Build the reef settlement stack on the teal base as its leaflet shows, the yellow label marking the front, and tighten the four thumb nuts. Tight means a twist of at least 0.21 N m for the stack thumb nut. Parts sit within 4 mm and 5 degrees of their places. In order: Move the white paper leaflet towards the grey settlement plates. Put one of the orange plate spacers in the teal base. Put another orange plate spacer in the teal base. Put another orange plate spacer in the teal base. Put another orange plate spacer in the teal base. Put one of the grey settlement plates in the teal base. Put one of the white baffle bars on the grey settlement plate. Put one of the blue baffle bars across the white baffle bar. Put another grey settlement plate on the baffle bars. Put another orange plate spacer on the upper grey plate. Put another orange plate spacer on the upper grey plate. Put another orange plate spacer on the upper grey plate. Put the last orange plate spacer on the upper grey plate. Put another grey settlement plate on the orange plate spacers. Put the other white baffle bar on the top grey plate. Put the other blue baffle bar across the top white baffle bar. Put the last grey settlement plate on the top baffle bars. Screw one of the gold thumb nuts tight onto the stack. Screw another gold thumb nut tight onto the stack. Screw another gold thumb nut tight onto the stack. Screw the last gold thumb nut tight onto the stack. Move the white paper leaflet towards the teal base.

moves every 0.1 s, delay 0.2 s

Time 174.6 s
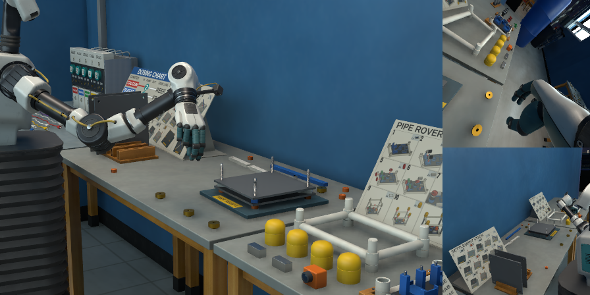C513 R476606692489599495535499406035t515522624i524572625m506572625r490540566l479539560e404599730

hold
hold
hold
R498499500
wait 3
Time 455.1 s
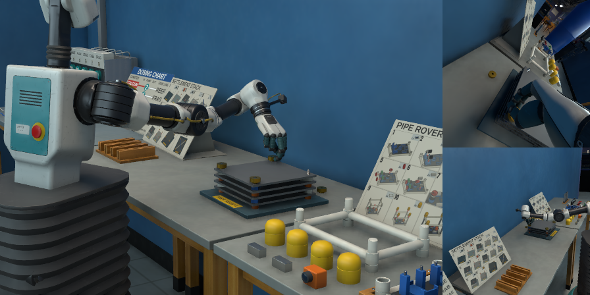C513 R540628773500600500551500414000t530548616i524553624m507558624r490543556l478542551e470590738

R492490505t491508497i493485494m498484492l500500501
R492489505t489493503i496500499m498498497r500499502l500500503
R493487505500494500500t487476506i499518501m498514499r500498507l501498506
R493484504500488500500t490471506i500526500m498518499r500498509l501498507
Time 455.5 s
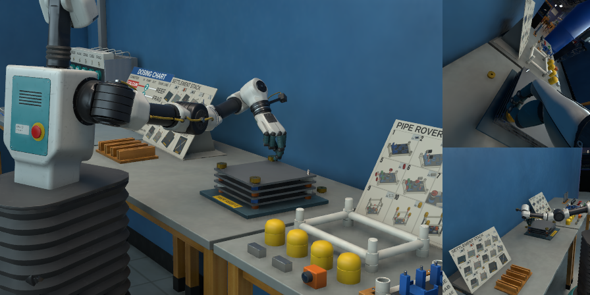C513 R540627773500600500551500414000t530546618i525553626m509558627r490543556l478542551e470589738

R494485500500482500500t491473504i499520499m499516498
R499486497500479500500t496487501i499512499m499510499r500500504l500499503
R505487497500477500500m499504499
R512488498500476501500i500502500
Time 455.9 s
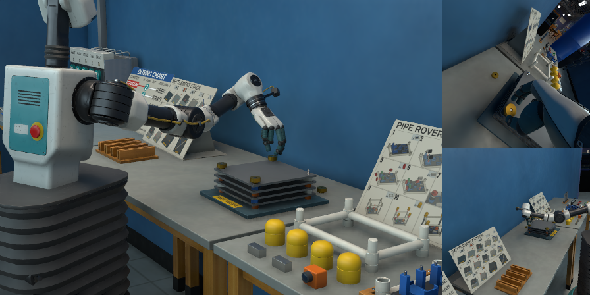C513 R537622775500600500563500422040t518520624i524575626m507575626r490540565l479540558e468594738

R521491497500476503500
R531496495500476504500
R538502492500477503500
R539510490500477501500
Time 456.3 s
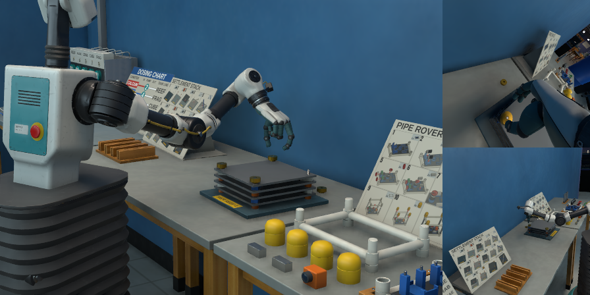C513 R544618773497600499587503451049t515515624i524579626m506579625r490540566l478539559e472599733

R535517489500476500500
R529524488500476500500
R524527487500476500500
R521526487500476500500
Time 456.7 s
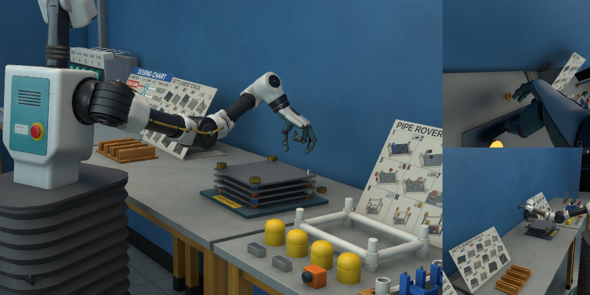C513 R558622770495600497597505478049t515515624i524579626m506579625r490540566l478539559e478599727

R519522487501477499500
R519519487502477499500
R519515488503478498500
R519511490505481497500
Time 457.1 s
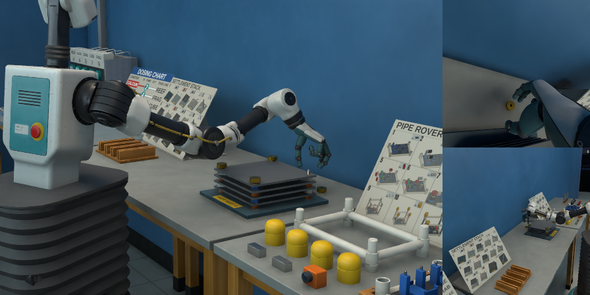C513 R569634764496600495599505516049t515515624i524579626m506579625r490540566l478539559e484606716

R513507493505486497500
R506502496
hold
hold
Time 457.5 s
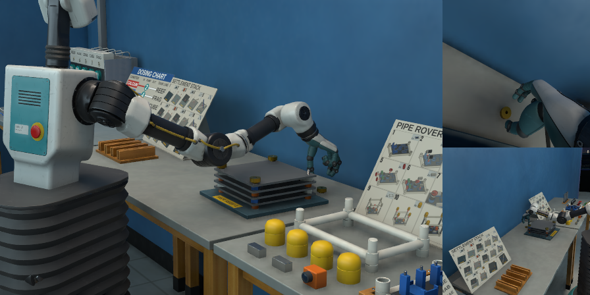C513 R576639761499600500592501539049t515515624i524579626m506579625r490540566l478539559e488608709

hold
R498510499
R498521498
R497528498
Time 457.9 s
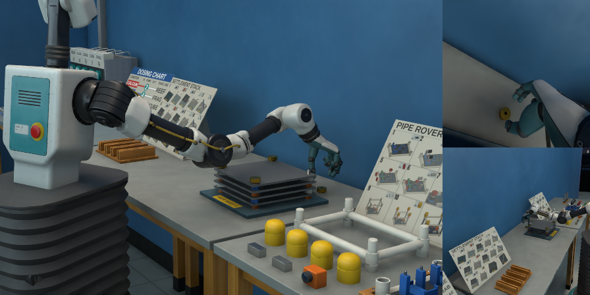C513 R576639761500600500592500539049t515515624i524579626m506579625r490540566l478539559e488608709

R498524499500499499500
R498514499
R498504499
hold
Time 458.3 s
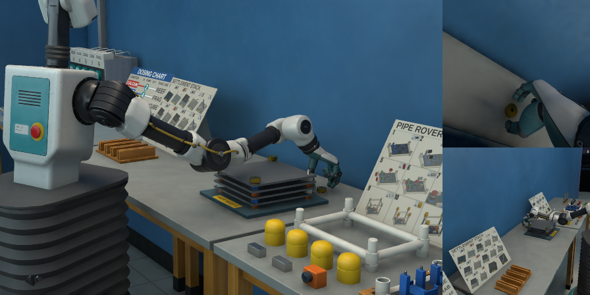C513 R576649760500600500592500540049t515515624i524579626m506579625r490540566l478539559e486611708

hold
Rt500506500i500495500m500496501
hold
Ri500495500m500495500
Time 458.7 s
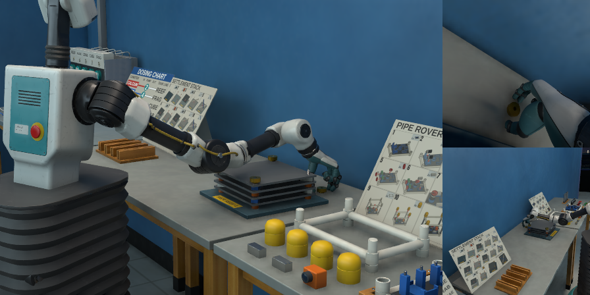C513 R576651760500600500592500540049t515515624i524578626m506579625r490540566l478539559e486612707

Rt500504500i500494500m500494500
Rt499504500i500494500m500494500
Ri500494500m500495500
Rt500504500i500494500m500494500
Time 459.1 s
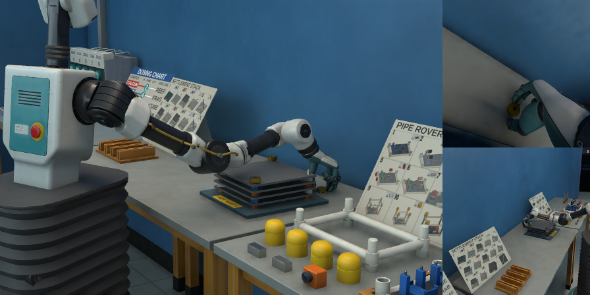C513 R576651760500600500592500540033t515522624i524570626m506571626r490540566l478539559e486612708

Rt500504500i500494500m500494500
Rt500505500i500499500m500495500
Rt500499500
Rt501506499i499495499m500498499r500500499
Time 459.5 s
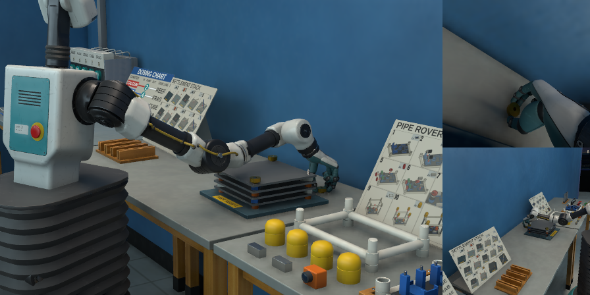C513 R576651760500600500592500540026t515524625i524566626m506565626r490540566l478539559e486612708

Rt501511497i499492498m500495498r500500497l501501498
Rt501512497
Rt501512497i499493498m500495498r500500497l501501497
R499489499r500500497
R499473499l500500498
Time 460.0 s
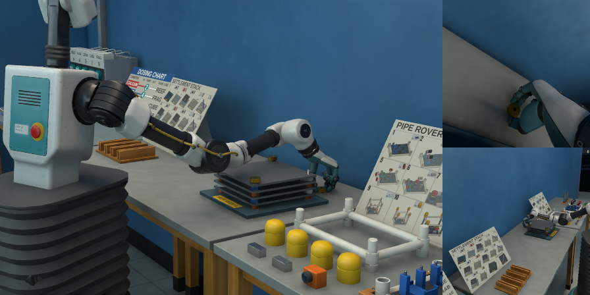C513 R576651760500600500592500540025t515525624i524565626m506564626r490541564l479540558e486612708

R498456491499498501500t501512497i499492498m500495498r500500497l500500498
R496447478498494502500
R492444466498491502500t501514497m500494498r500501497l500501498
R487447459500489501500t501515497i499491498l500501498
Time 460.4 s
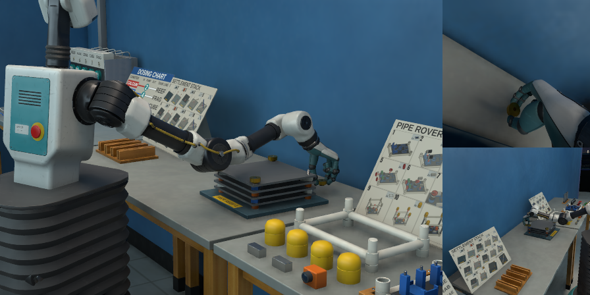C513 R576640758499600499591501542024t515525624i524565626m506564625r490540560l479540555e489610705

R479452456501487500500t501516496m500493497r500501497l500501498
R471460455502486499500l500501498
R469475462502487499500t502516496i498491497r500501498
R474496474500491500500
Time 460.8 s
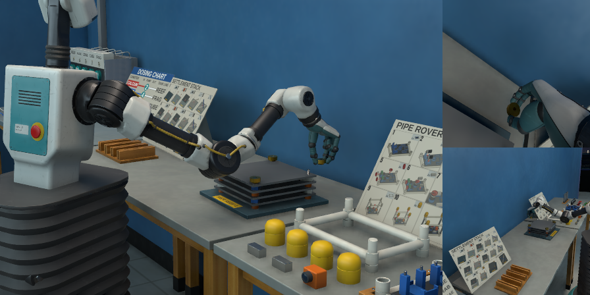C513 R570620742500600499583501556024t514525624i525564626m506564625r490541557l478541552e495612683

R483507487499495501500
R492506496
R497500500500499501500
hold
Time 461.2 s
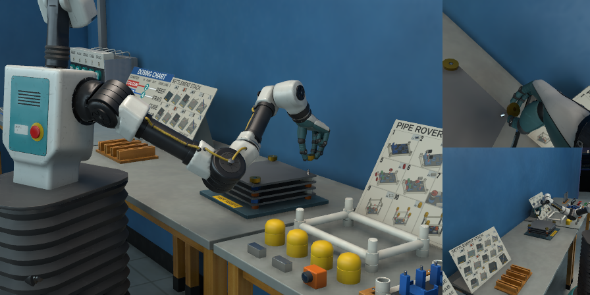C513 R562618733501600500577499564024t515525624i524564626m506564625r490542556l478542551e496611667

hold
hold
R499498499
R499498499
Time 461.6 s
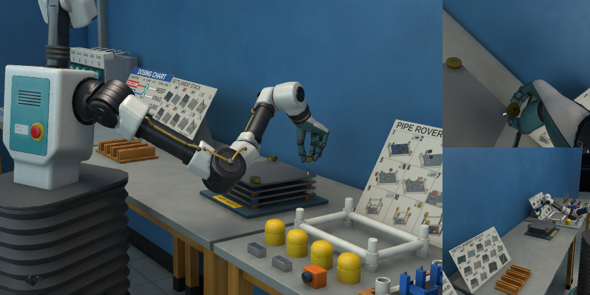C513 R561619733500600500576500565024t515525624i524564626m506564625r490542556l478542551e496611666

R499498499
R499498499
hold
hold
hold
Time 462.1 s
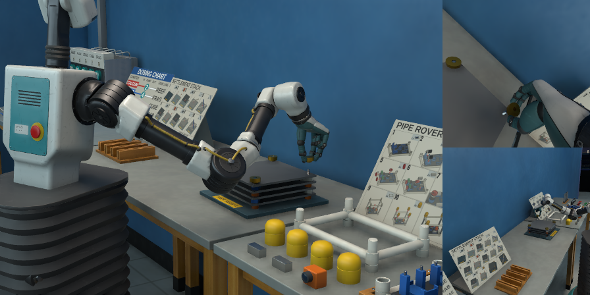C513 R562619732500600500576500565024t515525624i524564626m506564625r490542556l478542551e496611666

R498505500
R498511500
R498512500
R499509500t503516496m500494498r499501500
R499508500
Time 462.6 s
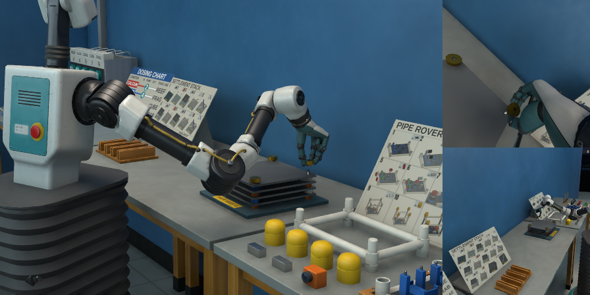C513 R562622733500600500576500565024t515525624i524564626m506564625r490542556l478542551e496612665

R499507500
R498504499
R498500499
hold
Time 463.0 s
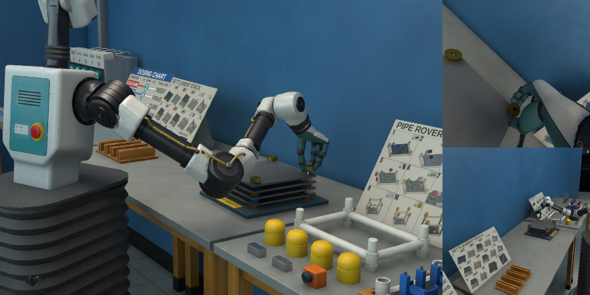C513 R562626733500600500576500565024t515525624i524564626m506564625r490543556l478542551e495614664

hold
hold
hold
R498497500
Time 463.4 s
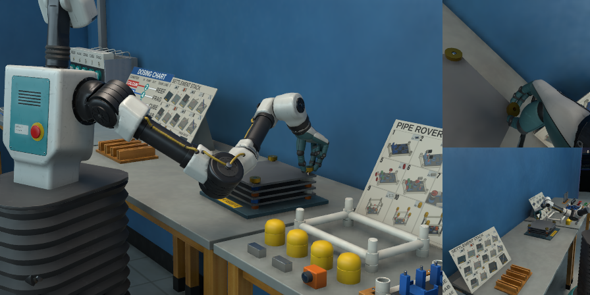C513 R562626733500600500576500565024t516525624i524565626m506564625r490543556l478542551e495614663

hold
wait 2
R498500500
R498502500501504500500
R498502500501522500500
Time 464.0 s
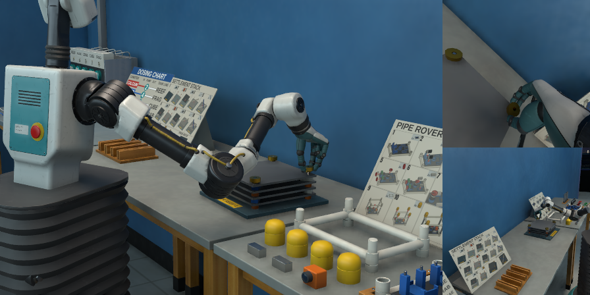C513 R561626733500600500576500565024t516525624i524565626m506564625r490543556l478542551e494614663

R498500500500542500500
R498499500499554500500
R499499502499553500500t501512497i499493498m500495498
R505498509499529500500t501504499i500498499m500498499
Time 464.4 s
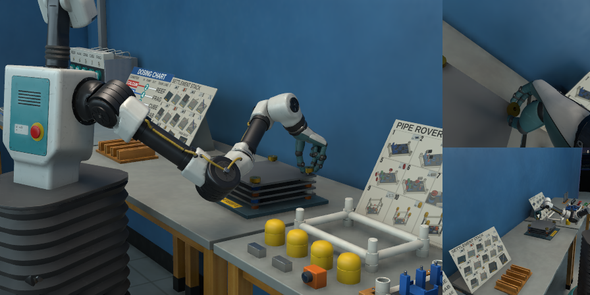C513 R562627733500600501595500532024t515526624i524565626m506564625r489543556l478542551e489621678

R512497516500502500500t501499500i500502500m500501500
R519496516500486499500t504499500i500506501m500504500
R523497510500483499500t502500500i500508501m500507501
R523498502500483499500t500494499i500514500m500514500r500499502l501498502
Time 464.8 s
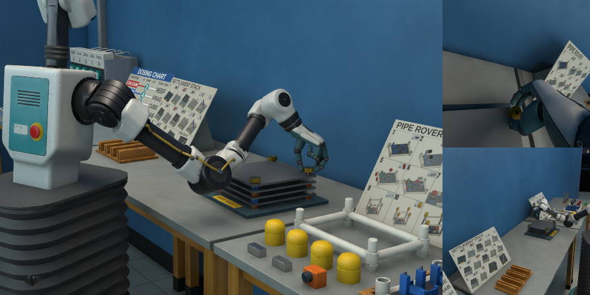C513 R563627736499600500600501499028t513520625i524563625m506564625r489543556l478542551e487620690

R519498494500483499500t498493499i500511500m500511500r500498506l500499502
R511497488500483499500t496493499r500499504l501498505
R504497484500483499500l500500504
R494497484500482500500t491493500r500500502l500499502
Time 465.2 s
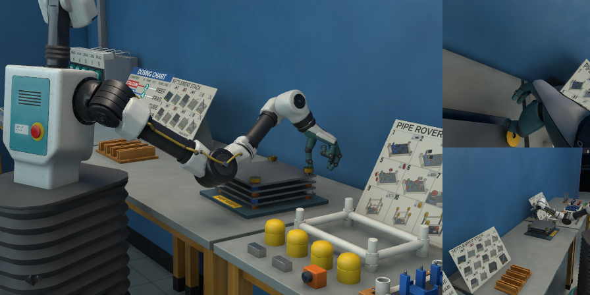C513 R573627738500600500597500526047t521515624i524578626m506578625r490541560l478541553e492615687

R485499487500482500500t491490500l500500502
R479499494500482500500t495488501r500500502
R476499502500482500500r500500502
R479498511500484500500t501499501r500500502l501500502
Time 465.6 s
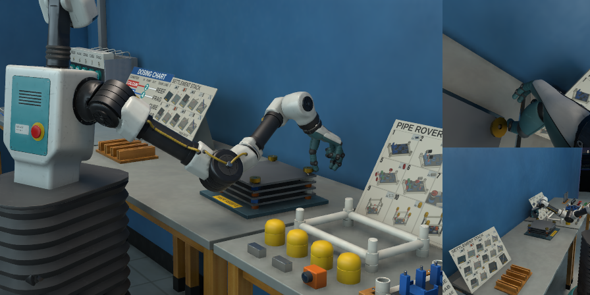C513 R572627733500600500589500545048t512516624i524579626m506579625r490541562l478540556e494614676

R483499516500488500500t503506500r500500502
R492499520500493500500t504507500
R501498520t504508500r500499501
R510497517t504510500
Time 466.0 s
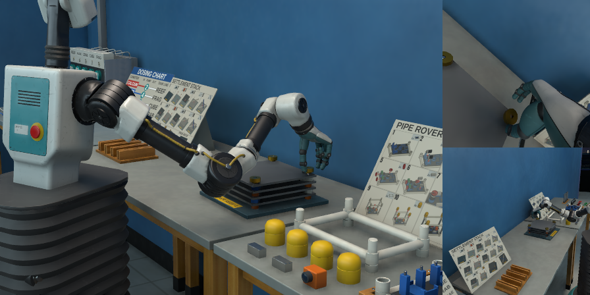C513 R563627737500600500577500564055t512508624i524579626m506579625r490541565l479540559e493616673

R517498511t501513500r500499501
R521498499t499513499l500499500
R519498489t497509499
R511497481t496504499
